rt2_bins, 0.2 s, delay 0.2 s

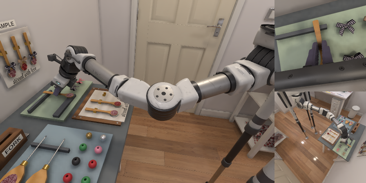R 951 277 42, 51 20 -84, 38 -93 1, 10. Base. Camera 387 598 452, 38 -73 -57, -86 -50 7

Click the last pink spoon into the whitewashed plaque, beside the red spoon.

0 123 124 139 128 128 128 255 128 128 128
